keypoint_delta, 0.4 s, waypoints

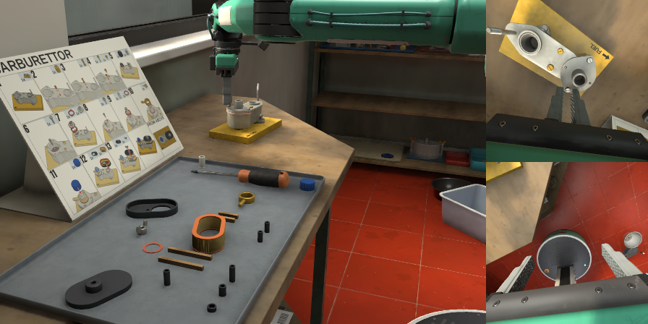R 336 145 1360, 0 100 0, 60 0 80, 110. L -38 307 1314, 0 100 0, -9 0 -100, 13. Base. Camera 404, 0 34 94, 100 -1 0

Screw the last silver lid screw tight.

R500500500 L500500500526500509475500491 B500500500
